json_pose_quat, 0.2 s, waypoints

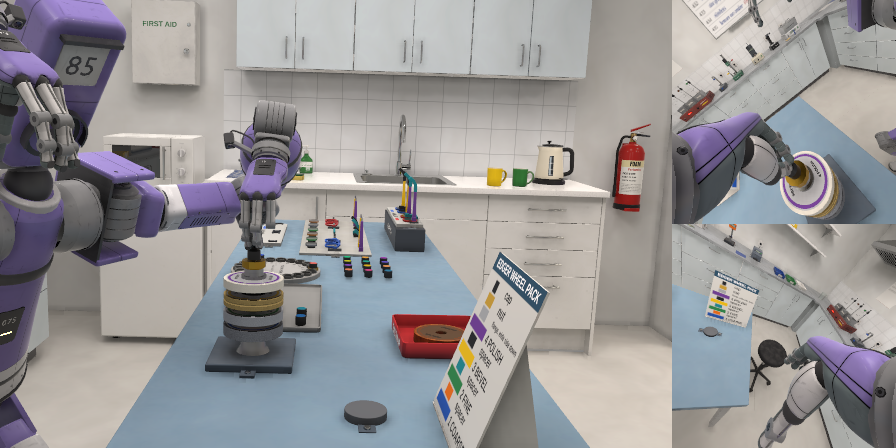R 370 -198 364, 0 0 -100, 100 0 0, 96, tips 15 -12 123, 21 106 124, 4 106 125, -13 107 122. L 377 221 204, 0 -1 -100, -42 91 -1, 0, tips 16 -45 122, 23 -55 125, 6 -53 124, -10 -40 65. Base. Camera 1038 -720 427, -47 87 -17, 88 48 3
{"right": {"position": [0.370, -0.198, 0.364], "rotation": [0.000, 0.707, 0.707, 0.000], "gripper": 0.096, "thumb": [0.015, -0.012, 0.123], "index": [0.021, 0.106, 0.124], "middle": [0.004, 0.106, 0.125], "ring": [-0.013, 0.107, 0.122]}, "left": {"position": [0.377, 0.221, 0.204], "rotation": [0.001, -0.217, 0.976, -0.003], "gripper": 0.000, "thumb": [0.016, -0.045, 0.122], "index": [0.023, -0.055, 0.125], "middle": [0.006, -0.053, 0.124], "ring": [-0.010, -0.040, 0.065]}, "base": [0.000, 0.000, 0.000]}

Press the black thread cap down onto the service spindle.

{"left": {"position": [0.377, 0.221, 0.196], "rotation": [0.000, -0.216, 0.976, -0.002], "gripper": 0.005, "thumb": [0.015, -0.035, 0.125], "index": [0.023, -0.056, 0.126], "middle": [0.006, -0.056, 0.126], "ring": [-0.010, -0.040, 0.066]}}
